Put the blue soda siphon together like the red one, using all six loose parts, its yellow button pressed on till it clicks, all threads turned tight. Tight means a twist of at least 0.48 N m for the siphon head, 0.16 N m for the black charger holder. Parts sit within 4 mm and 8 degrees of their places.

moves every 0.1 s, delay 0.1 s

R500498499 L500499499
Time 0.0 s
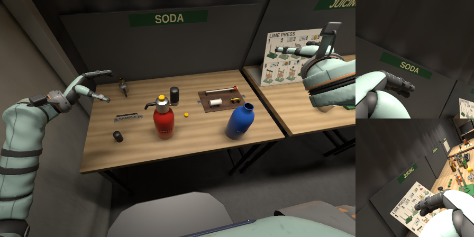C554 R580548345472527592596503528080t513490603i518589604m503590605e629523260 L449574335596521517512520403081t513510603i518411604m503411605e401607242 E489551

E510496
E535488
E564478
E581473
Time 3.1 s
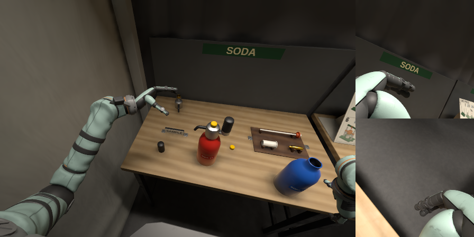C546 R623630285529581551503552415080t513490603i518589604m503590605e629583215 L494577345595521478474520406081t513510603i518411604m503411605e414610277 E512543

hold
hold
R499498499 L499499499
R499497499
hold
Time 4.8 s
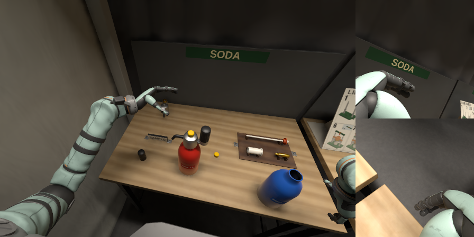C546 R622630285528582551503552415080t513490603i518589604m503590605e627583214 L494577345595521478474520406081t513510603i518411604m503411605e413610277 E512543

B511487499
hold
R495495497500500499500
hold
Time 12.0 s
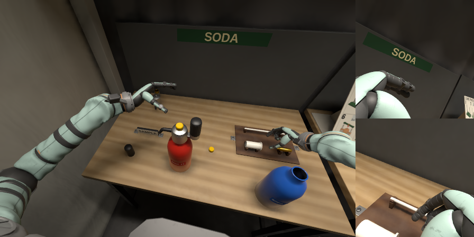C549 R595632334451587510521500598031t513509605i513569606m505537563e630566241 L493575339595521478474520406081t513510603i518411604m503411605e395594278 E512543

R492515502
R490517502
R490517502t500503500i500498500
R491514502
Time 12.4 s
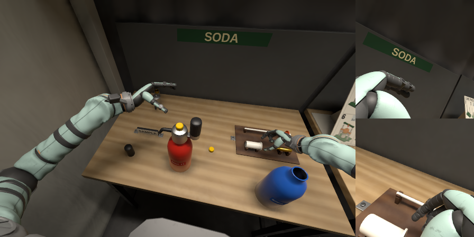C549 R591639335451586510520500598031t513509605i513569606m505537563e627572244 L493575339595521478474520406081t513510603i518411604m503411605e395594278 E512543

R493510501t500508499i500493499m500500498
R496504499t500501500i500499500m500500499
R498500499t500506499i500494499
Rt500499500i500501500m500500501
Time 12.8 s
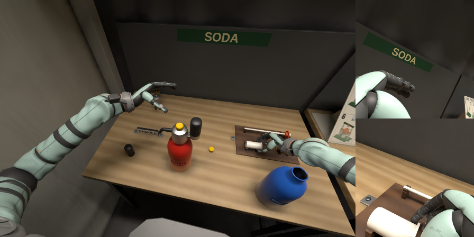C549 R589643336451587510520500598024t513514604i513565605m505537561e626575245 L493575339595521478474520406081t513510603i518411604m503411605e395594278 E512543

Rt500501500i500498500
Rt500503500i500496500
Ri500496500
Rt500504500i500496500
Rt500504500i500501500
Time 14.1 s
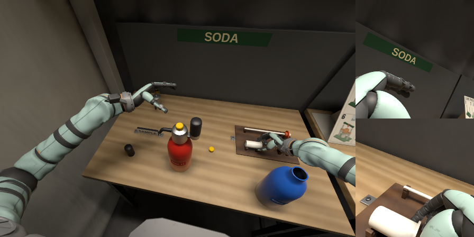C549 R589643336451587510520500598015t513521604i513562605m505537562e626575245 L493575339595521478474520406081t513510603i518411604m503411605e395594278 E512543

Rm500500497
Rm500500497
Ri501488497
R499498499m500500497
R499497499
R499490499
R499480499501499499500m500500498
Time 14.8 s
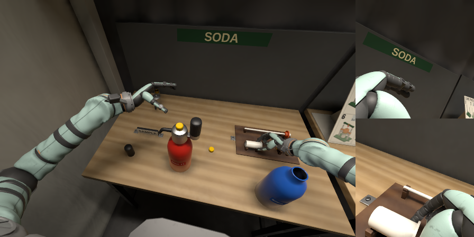C549 R589643336451587510520500598015t513521605i513561605m505537556e626575245 L493575339595521478474520406081t513510603i518411604m503411605e395594278 E512543

R499464496505494496500t501514496i501487497m500500498
R498451492509489492500
R497445489514483487500
R496444486519478484500m500501499
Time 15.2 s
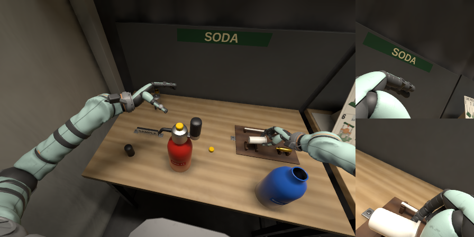C549 R589626334458590514508489599013t513523604i513560605m505537554e631563239 L493575339595521478474520406081t513510603i518411604m503411605e395594278 E512543

R495449484521476482500
R495456482520476482500
R496465483518479485500
R496473483516481487500
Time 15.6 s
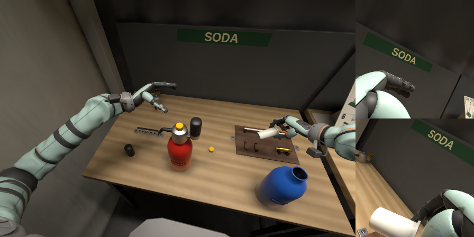C549 R588608329474592527473465590013t513523604i513560605m505538553e635552233 L493575339595521478474520406081t513510603i518411604m503411605e395594278 E512543

R496479483515482487500
R496482482514482487500
R496483479515482486500
R496484477517480486500
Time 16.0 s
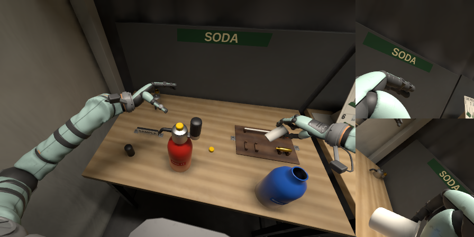C549 R587597321483588544439455565013t513523604i513560605m505538553e636550221 L493575339595521478474520406081t513510603i518411604m503411605e395594278 E512543

R496484474519478484500
R496484472520477483500
R496483469520477482500
R496481467521476482500
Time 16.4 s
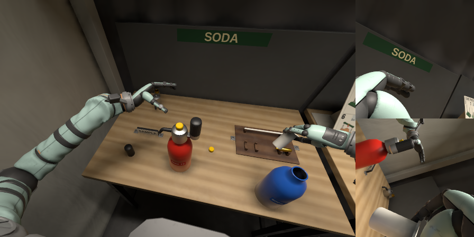C549 R586590310486576563412461528013t513523604i513560605m505538553e635557208 L493575339595521478474520406081t513510603i518411604m503411605e395594278 E512543

R496477464521475482500
R496474462520476482500e493512473
R497477463519478483500e493509473
R497484466516481486500t500513496
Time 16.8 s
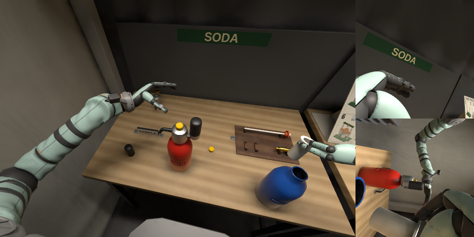C549 R584581297480561577402481490013t513523604i513560605m505538553e633562198 L493575339595521478474520406081t513510603i518411604m503411605e395594278 E512543

R497497477510487491500
R498509488505493495500
R499512495
R500511498
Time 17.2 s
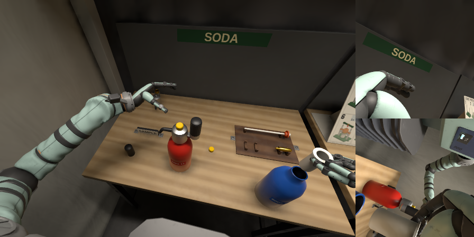C548 R583579287472550582405499468013t512523604i513560605m505538553e630567191 L493575340595521478474520406081t513510603i518411604m503411605e395594278 E512543

R500506499500500500500
hold
hold
hold
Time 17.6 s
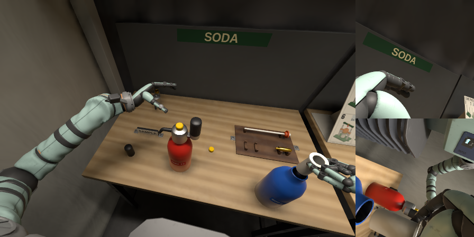C548 R583582287472550582405500468013t512523604i513560605m505538553e629569190 L493575339595521478474520406081t513510603i518411604m503411605e395594278 E512543

R501505500497500500500
R502511501495500500500
R501508500
R500502499499500500500
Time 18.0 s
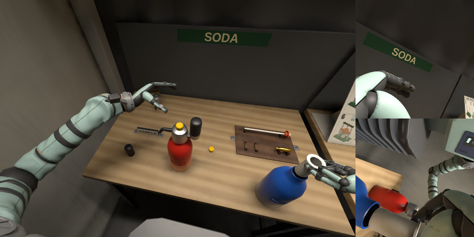C549 R584586287472554579405498468013t512523604i513560605m505538553e630569191 L493575339595521478474520406081t513510603i518411604m503411605e395594278 E512543

hold
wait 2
R499499499
R499501499
R500503499
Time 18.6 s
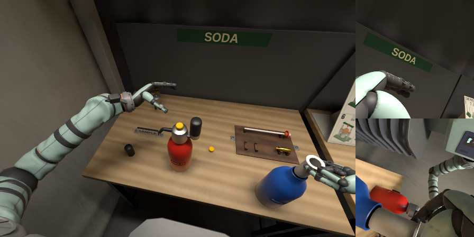C549 R584586287472554579405498468013t512523604i513560605m505538553e630569191 L493575339595521478474520406081t513510603i518411604m503411605e395594278 E512543

R500507499
R499511499e499504499
R499514499e499503499
R499514499e497508500
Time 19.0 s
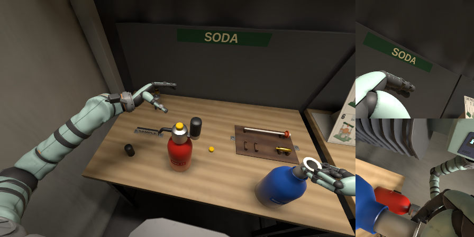C549 R584590287472554579405498468013t512523604i513560605m505538553e629570190 L493575339595521478474520406081t513510603i518411604m503411605e395594278 E512543

R499513499e497509499
R500512498
R500507499
hold
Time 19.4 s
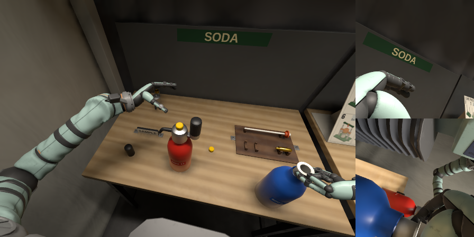C549 R584596287472554579405498468013t512523604i513560605m505538553e628573190 L493575339595521478474520406081t513510603i518411604m503411605e395594278 E512543

R499499499
hold
Rt501510498i502490498
Rt500503499i500497499
Rt500499500i500501500
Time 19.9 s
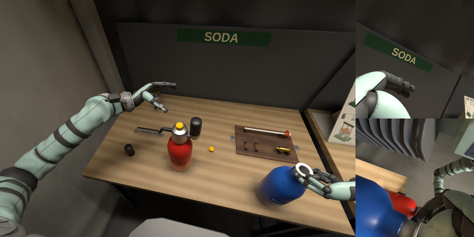C549 R584597287472554579405498468014t512522604i513560605m505538553e628574190 L493575339595521478474520406081t513510603i518411604m503411605e395594278 E512543

Rt500499500
Rt500498500i500502500
Rt500498500i500502500
Rt500493500i500505500m500500501
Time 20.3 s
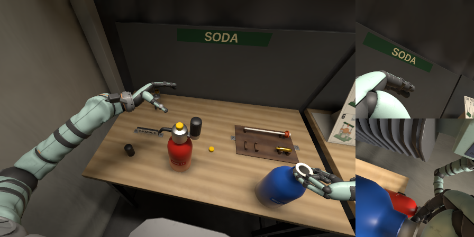C549 R584597287472554579405498468018t512520604i513563605m505538553e628574190 L493575339595521478474520406081t513510603i518411604m503411605e395594278 E512543

Rt500493500i500505500m500499505
Rm500500505
Rm500500505
R500498498t500496500i500502500m500500505
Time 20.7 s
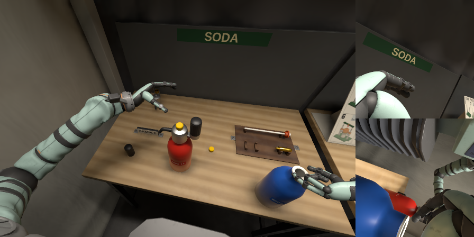C549 R584597287472554579405498468026t512514604i513567605m505537558e628574190 L493575339595521478474520406081t513510603i518411604m503411605e395594278 E512543

R501492495t501496500
R503487492498501500500
R507483492494505501500m500500501
R510484495490511501500t500499500
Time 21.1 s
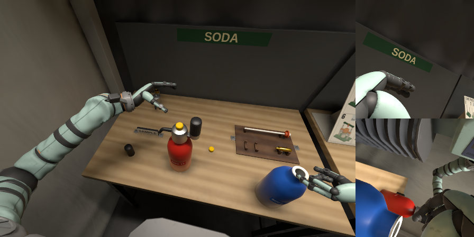C549 R586592284474557578404496471030t513510604i513569605m505537562e628569187 L493575339595521478474520406081t513510603i518411604m503411605e395594278 E512543

R514491505485518503500
R517500516482524506500t500504500i500497500e510466509
R518507523482528507500t500506500i500495500
R519510526483530507500i500495500
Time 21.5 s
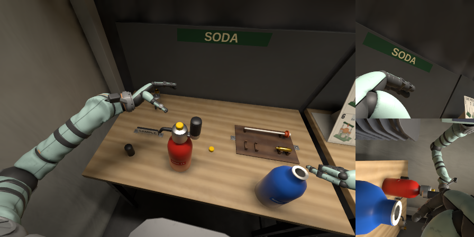C549 R593592289491573568401487501028t513511604i513568605m505537562e631559189 L493575339595521478474520406081t513510603i518411604m503411605e395594278 E512543

R518510526484530507500t500504500i500495500
R517510524486528507500i500497500
R514508519490523506500t500507499i501493499m500500499
R512506515494518504500t500499500i500500501m500500501
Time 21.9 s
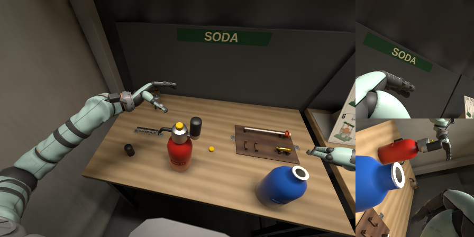C549 R601597299507587549413482545021t513516604i513562605m505537562e634542200 L493575339595521478474520406081t513510603i518411604m503411605e395593278 E512543

R511505513495516503500t500504500i500496500m500499500
R511505512495516504500t500498501i500502501m500500501
R512506514495517505500i500501500
R514507517495519506500
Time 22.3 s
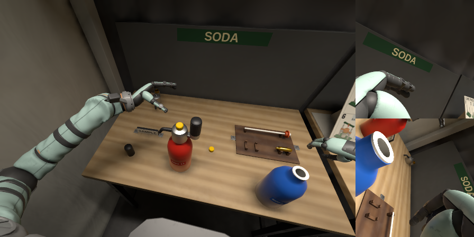C549 R607601306513592538430481569018t513517605i513561605m505537562e635536209 L493575339595521478474520406081t513510603i518411604m503411605e395593278 E512543

R517510522494523508500
R521513527494527511500
R526515532494530513500
R530518536495532515500
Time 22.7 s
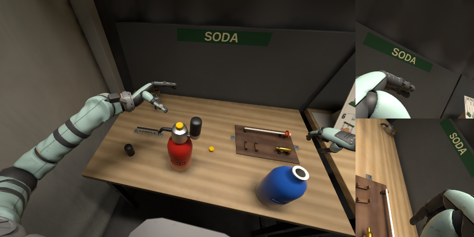C549 R616608318510597524465481592020t513517605i513562605m505537563e636550217 L493575339595521478474520406081t513510603i518411604m503411605e395593278 E512543

R533521540498530518500
R535524541500526520500
R532527539502520520500
R527529536505515519500
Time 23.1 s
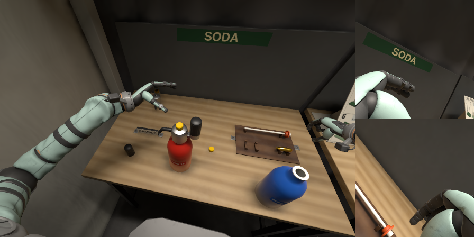C549 R628617333492598521504480598020t513517605i513562605m505537563e634563227 L493575339595521478474520406081t513510603i518411604m503411605e395593278 E512543

R517528527506509515500
R508525518506504511500
R503518509505501506500
R500511503504500503500
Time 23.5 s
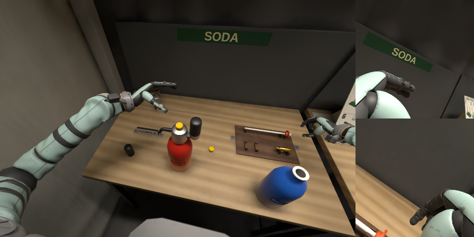C549 R634628345475592529519475595020t513517605i513562605m505537563e626578239 L493575339595521478474520406081t513510603i518411604m503411605e395593277 E512543

R499505500
R499501499
hold
hold
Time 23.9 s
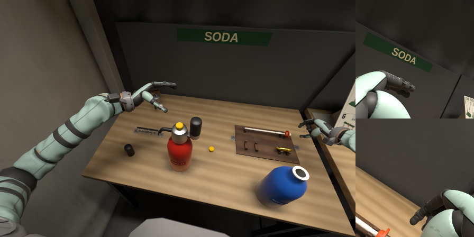C549 R634631346473591532519473594020t513517605i513562605m505537563e624582241 L493575339595521478474520406081t513510603i518411604m503411605e395593278 E512543

R499501500
R498505502
R496510504
R495514505501501500500
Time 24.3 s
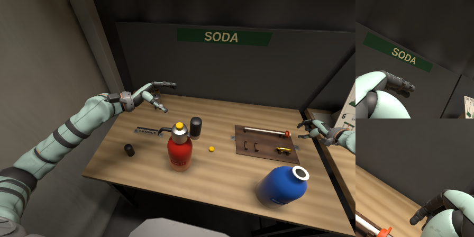C549 R633633347473591532519473594020t513517605i513562605m505537563e623583242 L493575339595521478474520406081t513510603i518411604m503411605e395593278 E512543

R494516506
R494516507t500504500i500497500
R495514506t500505499
R495510503t501513497i501489498m500500498
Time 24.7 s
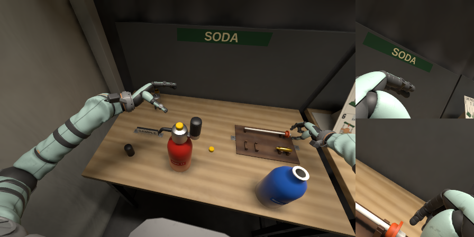C549 R631641350473591532520472594017t513518605i513560605m505537563e618587246 L493575339595521478474520406081t513510603i518411604m503411605e395593278 E512543

R497504501t500501500i500499500m499500500
Rt500508498i500492498m500500499
Rt499496501i499503501m500500501
Rt499499501i499500501
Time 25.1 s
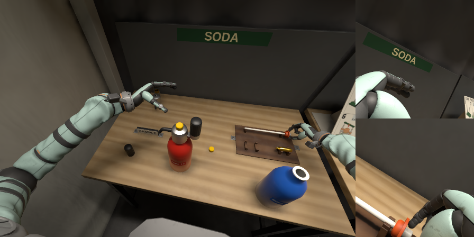C549 R630643350473591532520472594007t513526603i513554604m505537562e616589248 L493575339595521478474520406081t513510603i518411604m503411605e395593278 E512543

Rt500501501i500499501
Ri500495500
Rt500505500i501494500
Rt500505500i501495500
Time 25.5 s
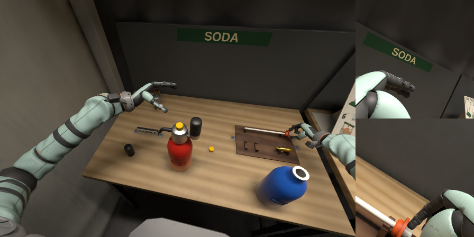C549 R630643350473591532520472594006t513526604i513552605m505537562e616589248 L493575339595521478474520406081t513510603i518411604m503411605e395593278 E512543

Rt499502500i500498500
Rt500509497i501490496m500500499
Rt502518493i503481492m500500497
Rt503525488i505475487
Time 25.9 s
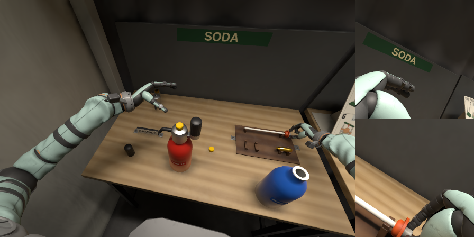C549 R630643350473591532520472594002t513528604i513549605m505537561e616589248 L493575339595521478474520406081t513510603i518411604m503411605e395593278 E512543

Ri505476488m500500497
Rt503525489i505475488m500500497
Rt503524489
Rm500500497
R499497499
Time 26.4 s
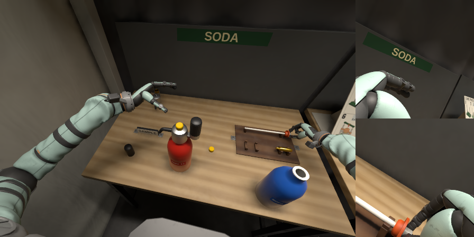C549 R630643350473591532520472594001t513529604i513549605m505537557e616589248 L493575339595521478474520406081t513510603i518411604m503411605e395593278 E512543

R499491499
R500482499m500500498
R500467498501498498500
R499452498503497497500
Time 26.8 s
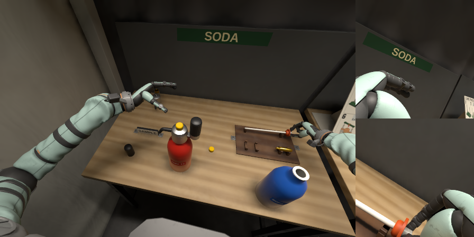C549 R630639350473591532520472594001t513529604i513549605m505537555e618587247 L493575339595521478474520406081t513510603i518411604m503411605e395593277 E512543

R499443498504495496500m500501498
R498438498505494495500e517470491
R498436498506493494500e515469492
R498435498506492493500
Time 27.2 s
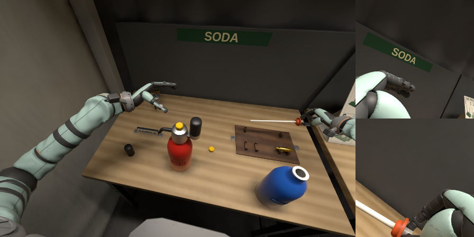C549 R630613350478590537510465593001t513529604i513549605m505538553e628573240 L493575339595521478474520406081t513510603i518411604m503411605e395594278 E512543

R497436496506492493500
R496436495507491492500
R494436493508490491500
R492437490509489490500
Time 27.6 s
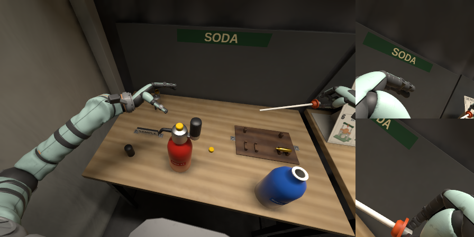C549 R629586349484589543493455589001t513529604i513549605m505538553e632562237 L493576339595521478474520406081t513510603i518411604m503411605e395594278 E512543

R490439485511487488500
R487442481513485486500
R481448474514482484500
R476455467516480481500
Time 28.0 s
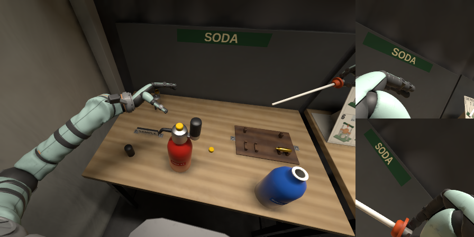C549 R626563344490584554470446579001t513529604i513549605m505538553e634557232 L493575339595521478474520406081t513510603i518411604m503411605e395594278 E512543

R473465462518478480500
R470475458518477479500
R468483456518477479500
R467488454518477479500
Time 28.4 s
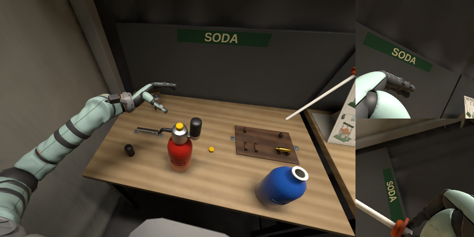C548 R612546326494567574428446544001t513529604i513549605m505538553e635561219 L493575339595521478474520406081t513510603i518411604m503411605e395594278 E512543

R467490453518477479500
R466491452518477479500
R465489451518477479500
R465488451517478480500
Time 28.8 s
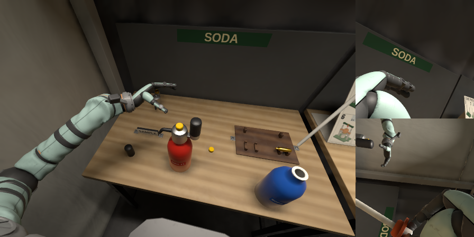C548 R597541306486548587405468503001t513529604i513549605m505538553e633571213 L493575339595521478474520406081t513510603i518411604m503411605e395594278 E512543

R468493456515480482500
R473500462513482484500
R482509475508488490500
R491515487504493495500
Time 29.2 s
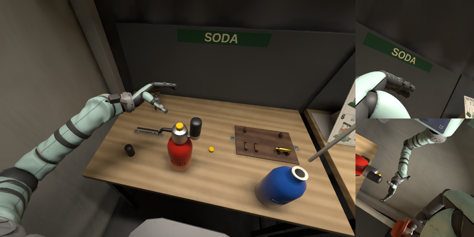C548 R585539289473533590404496472001t513529604i513549605m505538553e631577211 L493575339595521478474520406081t513510603i518411604m503411605e395594278 E512543

R496514494
R498510498
R499504499
hold
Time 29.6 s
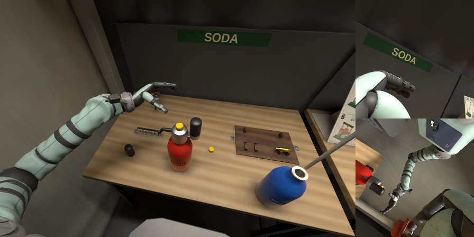C548 R583544287470532590405500469001t513529604i513549605m505538553e629581210 L493576339595521478474520406081t513510603i518411604m503411605e395594278 E512543

R500499499
hold
Rt504525489
hold
R500500498500500501500
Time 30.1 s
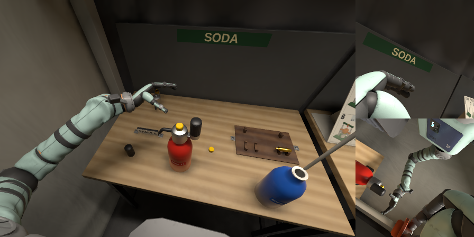C548 R583545287470533590405499468001t513529604i513549605m505538553e629581209 L493576339595521478474520406081t513510603i518411604m503411605e395594278 E512543

R500503498499500502500
R500505498499500502500
R500506499
R500508499
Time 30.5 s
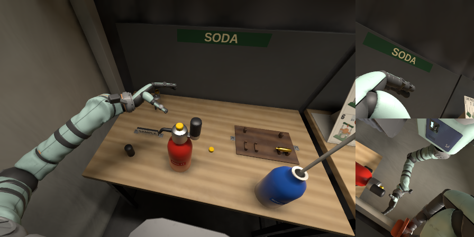C548 R583547286469533589405497468001t513529604i513549605m505538553e627584208 L493576339595521478474520406081t513510603i518411604m503411605e395594278 E512543

R500510499
R499516499
R499525499
R499532499
